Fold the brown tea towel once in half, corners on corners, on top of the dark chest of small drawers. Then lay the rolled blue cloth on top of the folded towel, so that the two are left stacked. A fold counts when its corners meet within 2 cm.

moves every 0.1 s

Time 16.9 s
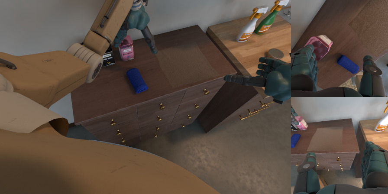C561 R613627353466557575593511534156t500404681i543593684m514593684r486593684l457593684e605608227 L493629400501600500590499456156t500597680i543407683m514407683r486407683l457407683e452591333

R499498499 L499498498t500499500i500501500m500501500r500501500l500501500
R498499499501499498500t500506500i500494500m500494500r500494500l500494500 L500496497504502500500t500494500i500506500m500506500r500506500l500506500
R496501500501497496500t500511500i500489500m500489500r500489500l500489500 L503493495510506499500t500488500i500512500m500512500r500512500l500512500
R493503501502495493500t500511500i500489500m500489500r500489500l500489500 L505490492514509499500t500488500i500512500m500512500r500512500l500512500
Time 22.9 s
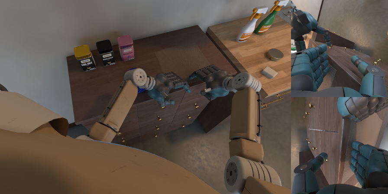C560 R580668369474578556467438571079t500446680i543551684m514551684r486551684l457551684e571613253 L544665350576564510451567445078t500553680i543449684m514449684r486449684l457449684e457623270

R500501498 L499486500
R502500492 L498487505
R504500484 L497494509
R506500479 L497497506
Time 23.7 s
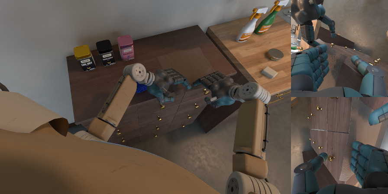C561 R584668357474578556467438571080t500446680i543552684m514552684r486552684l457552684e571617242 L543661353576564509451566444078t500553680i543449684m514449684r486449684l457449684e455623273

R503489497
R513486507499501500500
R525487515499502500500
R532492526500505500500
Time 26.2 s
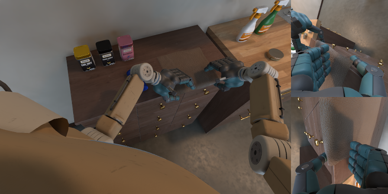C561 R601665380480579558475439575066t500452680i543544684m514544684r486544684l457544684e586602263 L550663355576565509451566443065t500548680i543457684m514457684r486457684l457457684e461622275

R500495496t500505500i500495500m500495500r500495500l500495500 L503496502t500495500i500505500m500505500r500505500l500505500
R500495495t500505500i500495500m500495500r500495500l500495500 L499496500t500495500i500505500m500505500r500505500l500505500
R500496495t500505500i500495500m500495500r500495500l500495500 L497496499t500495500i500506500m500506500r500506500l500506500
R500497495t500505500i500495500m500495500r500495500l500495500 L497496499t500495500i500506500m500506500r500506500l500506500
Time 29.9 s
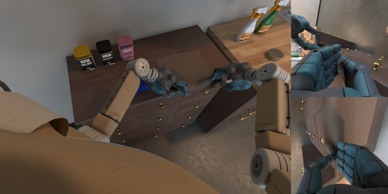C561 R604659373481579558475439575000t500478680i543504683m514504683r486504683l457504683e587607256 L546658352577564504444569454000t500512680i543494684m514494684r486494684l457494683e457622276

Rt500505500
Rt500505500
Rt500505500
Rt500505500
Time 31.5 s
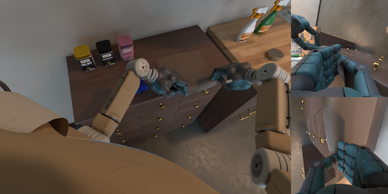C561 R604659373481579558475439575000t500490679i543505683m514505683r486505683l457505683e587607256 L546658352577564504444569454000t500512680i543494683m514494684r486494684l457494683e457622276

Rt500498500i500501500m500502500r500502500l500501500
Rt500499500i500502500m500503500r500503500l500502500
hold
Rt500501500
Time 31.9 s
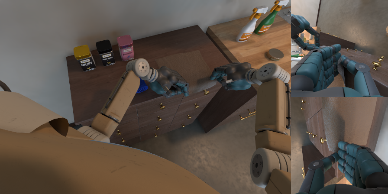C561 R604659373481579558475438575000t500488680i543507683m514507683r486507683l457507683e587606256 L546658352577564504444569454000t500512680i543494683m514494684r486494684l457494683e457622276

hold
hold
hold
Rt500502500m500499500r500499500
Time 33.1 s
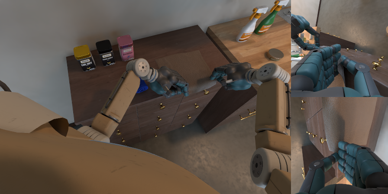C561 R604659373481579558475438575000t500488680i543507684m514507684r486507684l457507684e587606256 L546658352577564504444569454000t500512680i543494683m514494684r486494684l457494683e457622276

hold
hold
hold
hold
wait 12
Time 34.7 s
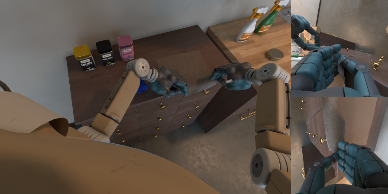C561 R604659373481579558475438575000t500488680i543507684m514507684r486507684l457507684e587606256 L546658352577564504444569454000t500512680i543494683m514494684r486494684l457494683e457622276

hold
hold
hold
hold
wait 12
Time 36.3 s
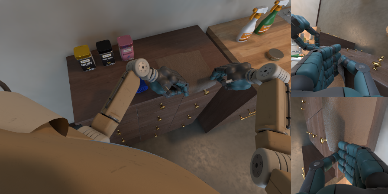C561 R604659373481579558475438575000t500488680i543507684m514507684r486507684l457507684e587606256 L546658352577564504444569454000t500512680i543494683m514494684r486494684l457494683e457622276

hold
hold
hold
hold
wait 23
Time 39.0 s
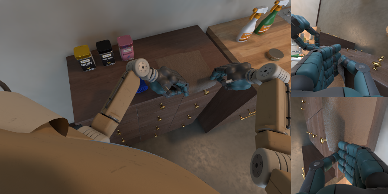C561 R604659373481579558475438575000t500488680i543507684m514507684r486507684l457507684e587606256 L546658352577564504444569454000t500512680i543494683m514494684r486494684l457494683e457622276

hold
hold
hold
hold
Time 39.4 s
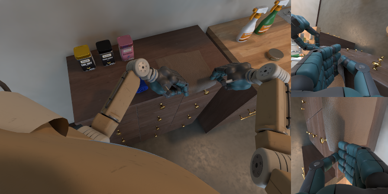C561 R604659373481579558475438575000t500488680i543507684m514507684r486507684l457507684e587606256 L546658352577564504444569454000t500512680i543494683m514494684r486494684l457494683e457622276

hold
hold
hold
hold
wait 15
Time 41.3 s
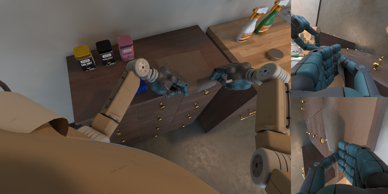C561 R604659373481579558475438575000t500488680i543507684m514507684r486507684l457507684e587606256 L546658352577564504444569454000t500512680i543494683m514494684r486494684l457494683e457622276

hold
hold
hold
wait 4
R500497498t500496500i500504500m500504500r500504500l500504500 L500497499t500474486i500511495m500511495r500511495l500511495
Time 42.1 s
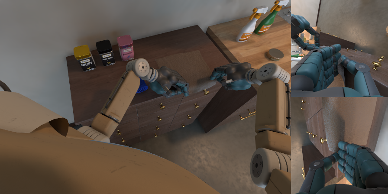C561 R604659373481579558475438575000t500488680i543507684m514507684r486507684l457507684e587606256 L546658352577564504444569454000t500512680i543494683m514494684r486494684l457494683e457622276

R500496496t500481502i500518502m500516502r500516502l500518502 L500496499t500489493i500501498m500501498r500501498l500501498
R500495494t500469501i500534501m500531501r500531501l500534501 L501495500t500506499i500489500m500492499r500492499l500489500
R499495494t500465501i500539500m500534500r500534500l500539500 L501494501t500513500i500485500m500492499r500492499l500485500
R498496494t500469499 L501494501t500515501m500485500r500485500
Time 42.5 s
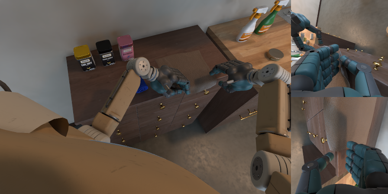C561 R604658371481579559475438575051t500462682i543539685m514539685r486539685l457539685e587607254 L547656353577564504444569453006t500517679i543485683m514485683r486485683l457485683e458622277

R497498494500499500500i500517498m500517498r500517498l500517498 L501496501t500512501m500490500r500490500
R495499495 L501497500t500506500m500495500r500495500
R494500496 L501497500t500502500m500499500r500499500
R493500496500499500500i500502500m500502500r500502500l500502500
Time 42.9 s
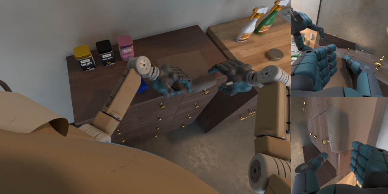C561 R602658370480579558474438574077t500447681i543550683m514550683r486550683l457550683e586609253 L548655353577564504444569454020t500525680i543479683m514479683r486479683l457479683e458622278

R492500495
R491500495500499500500 L500498499
R491501495500499500500
R491500496500498500500
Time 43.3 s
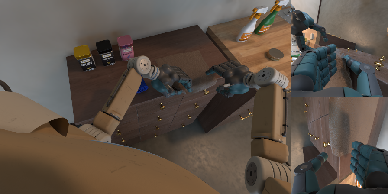C561 R599659368479579558473438574079t500446681i543551684m514551684r486551684l457551684e584610251 L548655353577564504444569454020t500525680i543479683m514479683r486479683l457479683e459622278

R491500496
R492500496500499500500
R492501495500499500500
R491500495
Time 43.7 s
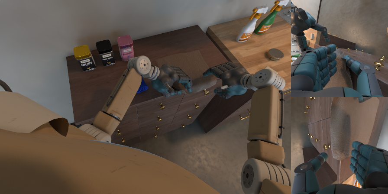C561 R596660367478579557471439573079t500446681i543551684m514551684r486551684l457551684e581611250 L548655353577564504444569454020t500525680i543479683m514479683r486479683l457479683e459622278

R492500495500499501500
R493500496
R494500496500499500500
R495500496
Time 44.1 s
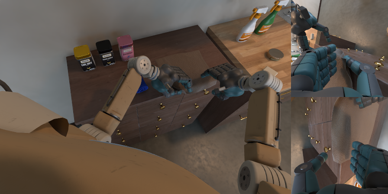C561 R593661365477579557471438573079t500446681i543551684m514551684r486551684l457551684e579613249 L548655353577564504444569454020t500525680i543479683m514479683r486479683l457479683e459622278

R496501496500499500500
R497502496 L499498499
R498504497
R499506497
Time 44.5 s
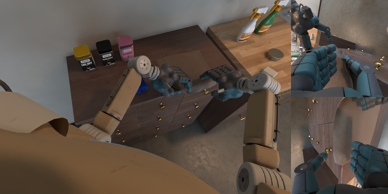C561 R592663364476579557470438573079t500446681i543551684m514551684r486551684l457551684e579613248 L548655354577564504444569454020t500525680i543479683m514479683r486479683l457479683e459622278

R500508496
R500508496
R501508496
R501506497
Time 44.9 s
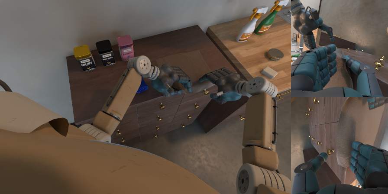C561 R593667363476579557470438573079t500446681i543551684m514551684r486551684l457551684e578614247 L548655354577564504444569454020t500525680i543479683m514479683r486479683l457479683e459622278

R500504497
R499502498
hold
R501501501499499500500
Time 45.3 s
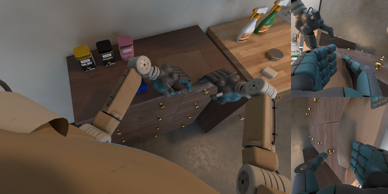C561 R593668363476578557470438572080t500446681i543552684m514552684r486552684l457552684e579614247 L548655354577564504444569454020t500525680i543479683m514479683r486479683l457479683e459622278

R502501505499497500500
R503501508499496500500
R504500510499496500500
R503500509499497500500
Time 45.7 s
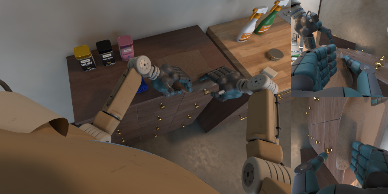C561 R594668367473578556466438570080t500446681i543552684m514552684r486552684l457552684e582611251 L548655354577564504444569454020t500525680i543479683m514479683r486479683l457479683e459622278

R502499507499497500500m500499500r500499500
R501494503l500499500
R501490500499500500500
R503489502500505499500
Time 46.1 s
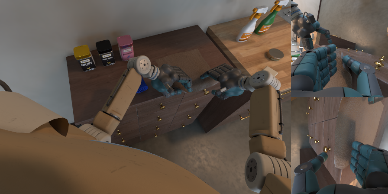C561 R595666368472579555465438570079t500446681i543551684m514551684r486551684l457551684e584609253 L548655353577564504444569454020t500525680i543479683m514479683r486479683l457479683e458622278

R507492506500509499500
R511496509500510500500
R514498511500508500500
R510499507
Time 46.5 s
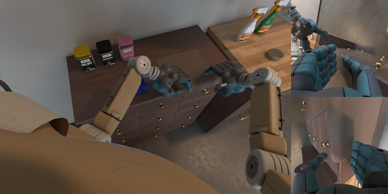C561 R601665373480579558474438574079t500446681i543551684m514551684r486551684l457551684e584608255 L548655353577564504444569454020t500525680i543479683m514479683r486479683l457479683e459622278

R503498501500501500500
R500498498
hold
hold
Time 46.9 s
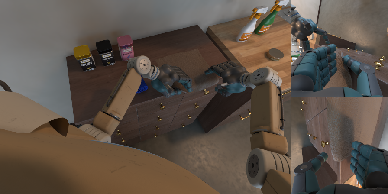C561 R601665373480579558475438575079t500446681i543551684m514551684r486551684l457551684e585607256 L548655353577564504444569454020t500525680i543479683m514479683r486479683l457479683e458622278

hold
hold
hold
R494498494500498500500 L499499499t500496500i500504500m500504500r500504500l500504500
R490498488500495500500
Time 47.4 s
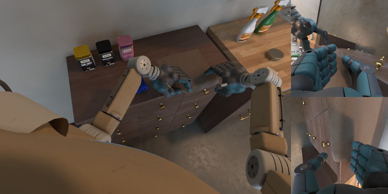C561 R600665371479579558473438574079t500446681i543551684m514551684r486551684l457551684e584608255 L548655353577564504444569454017t500524680i543480683m514480683r486480683l457480683e458622278

R490502488500494500500 L499500498i500504500m500504500r500504500l500504500
R493506491500495500500 L498500497t500496500i500505500m500505500r500505500l500505500
R496507495 L498501498t500496500
R499505498 L498501498t500496500i500504500m500504500r500504500l500504500
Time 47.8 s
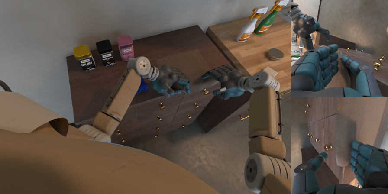C561 R597668369476579557469438572079t500446681i543551684m514551684r486551684l457551684e584609253 L547656353577564504444569454008t500520680i543485683m514485683r486485683l457485683e458622278

R499502499 L498501498t500496500i500505500m500505500r500505500l500505500
L498501497t500496500
R498501500499499500500 L498500498t500496500i500505500m500505500r500505500l500505500
R498501502499498500500 Lt500496500i500505500m500505500r500505500l500505500
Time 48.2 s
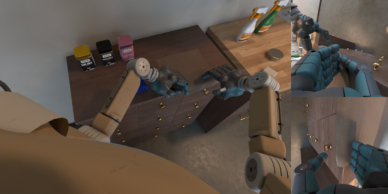C561 R597668370475578557468438572080t500446681i543552684m514552684r486552684l457552684e584609254 L547657353577564504444569454000t500516680i543490683m514490683r486490683l457490683e458622277

R498501504499498500500 Lt500496500
R497501504499498500500 L499499499t500496500i500505500m500505500r500505500l500505500
R497501503499498500500 Lt500496500i500504500m500504500r500504500l500504500
R498500501 Lt500499500i500501500m500501500r500501500l500501500
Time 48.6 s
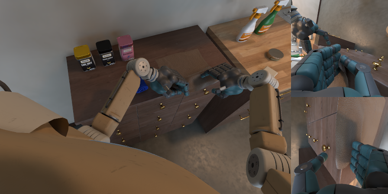C561 R597668372473578556466438570080t500446681i543552684m514552684r486552684l457552684e585607256 L547657353577564504444569454000t500515681i543494684m514494684r486494684l457494684e458622277

R498495500499499499500 Lt500488495i500505498m500505498r500505498l500505498
R499490499499500499500 Lt500477488i500510495m500510495r500510495l500510495
R503489501499504500500 Lt500469482i500514493m500514493r500514493l500514493
R508491502500508500500 Lt500470483
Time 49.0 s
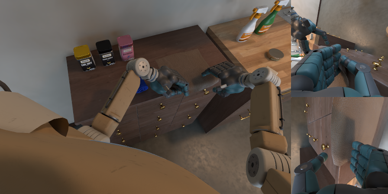C561 R598665372475579556469439572079t500446681i543551684m514551684r486551684l457551684e585607256 L547657352577564504444569453000t500513680i543495683m514495683r486495683l457495683e458622276

R510495502500509500500
R510499501500507500500
hold
hold
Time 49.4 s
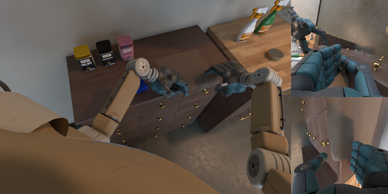C561 R601665373480579558475438575079t500446681i543551684m514551684r486551684l457551684e585607256 L547657352577564504444569454000t500513680i543495683m514495683r486495683l457495683e458622276

R499497500
hold
R499498499
hold
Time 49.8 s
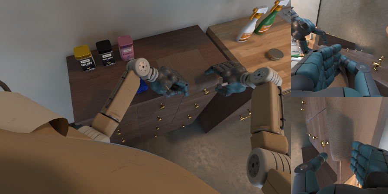C561 R601665373480579558474438574079t500446681i543551684m514551684r486551684l457551684e585607256 L547657352577564504444569454000t500513680i543495683m514495683r486495683l457495683e458622276

hold
hold
hold
hold
hold
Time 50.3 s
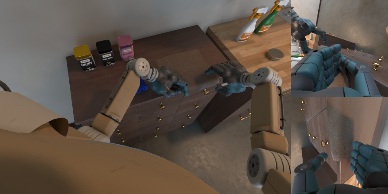C561 R601665373480579558474438574079t500446681i543551684m514551684r486551684l457551684e585607256 L547657352577564504444569454000t500513680i543495683m514495683r486495683l457495683e458622276

hold
hold
hold
hold
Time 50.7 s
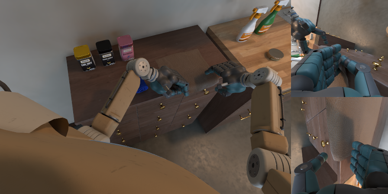C561 R601665373480579558474438574079t500446681i543551684m514551684r486551684l457551684e585607256 L547657352577564504444569454000t500513680i543495683m514495683r486495683l457495683e458622276

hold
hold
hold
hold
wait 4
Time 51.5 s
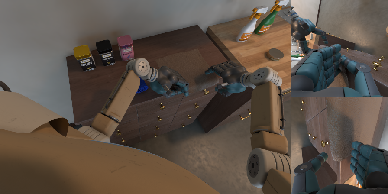C561 R601665373480579558474438574079t500446681i543551684m514551684r486551684l457551684e585607256 L547657352577564504444569454000t500513680i543495683m514495683r486495683l457495683e458622276

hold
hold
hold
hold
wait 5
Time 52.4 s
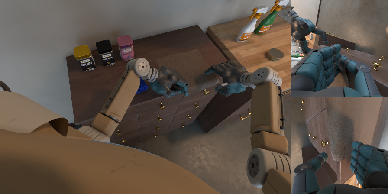C561 R601665373480579558474438574079t500446681i543551684m514551684r486551684l457551684e585607256 L547657352577564504444569454000t500513680i543495683m514495683r486495683l457495683e458622276

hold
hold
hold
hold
